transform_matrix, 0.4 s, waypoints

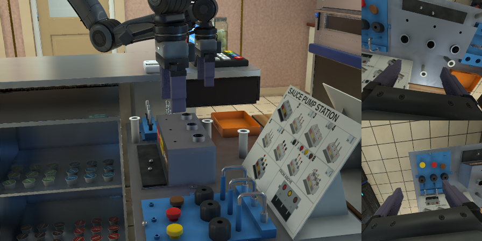R 333 -446 334, 1 1 -100, -7 100 1, 94. L 492 -38 283, 0 0 -100, 0 100 0, 94. Base. Camera 217 -1286 561, 15 94 -31, 99 -16 -2
right matrix: -0.998 -0.067 0.011 0.333 -0.067 0.998 0.015 -0.446 -0.012 0.014 -1.000 0.334; gripper: 0.094
left matrix: -1.000 0.000 0.000 0.492 0.000 1.000 0.000 -0.038 0.000 0.000 -1.000 0.283; gripper: 0.094
base: 0.000 0.000 0.000

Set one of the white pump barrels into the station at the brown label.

right matrix: -0.966 -0.255 0.037 0.331 -0.252 0.965 0.067 -0.442 -0.052 0.055 -0.997 0.338
left matrix: -1.000 0.000 0.000 0.493 0.000 1.000 0.000 -0.038 0.000 0.000 -1.000 0.283
